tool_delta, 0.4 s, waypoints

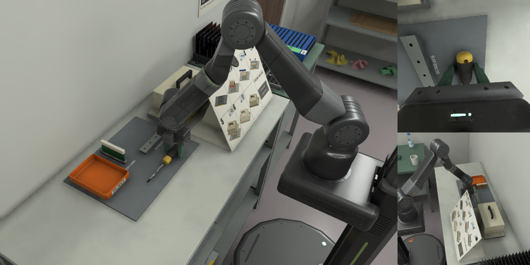R -43 913 888, 1 100 0, 87 0 -50, 48. Base. Camera 934, 4 68 74, 100 -5 0

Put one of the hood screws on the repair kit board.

R519468457499501508488 B500500500
